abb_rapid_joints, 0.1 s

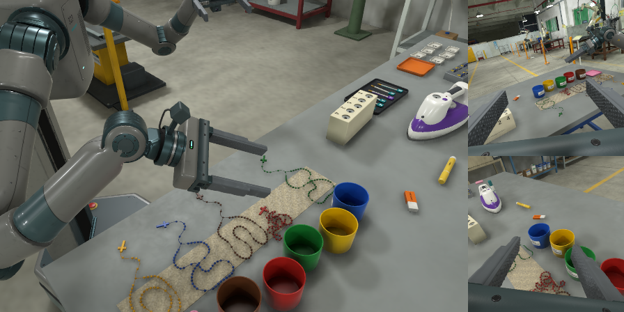R joints -18 56 44 129 -120 63 33, 535 -560 199, 90 1 -43, -13 -94 -31, 84. L joints 40 31 -16 119 -79 62 -29, 560 58 304, 17 -98 -7, -98 -17 -7, 128. Torso joints 685. Camera 407 -1071 660, 11 77 -63, 99 -15 -1
T_ROB_R: MoveAbsJ [-17.7,55.6,43.8,129.0,-120.3,63.0,33.2], vmax, fine, tool0;
T_ROB_R: g_MoveTo 83.7;
T_ROB_L: MoveAbsJ [40.0,31.4,-15.7,119.4,-79.4,61.8,-28.8], vmax, fine, tool0;
T_ROB_L: g_MoveTo 128.0;
Set_torso [685.1];

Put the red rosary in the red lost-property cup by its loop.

T_ROB_R: MoveAbsJ [-13.1,61.7,33.3,128.4,-128.6,71.3,48.1], vmax, fine, tool0;
T_ROB_L: MoveAbsJ [39.9,31.5,-15.7,119.5,-79.4,61.8,-28.8], vmax, fine, tool0;
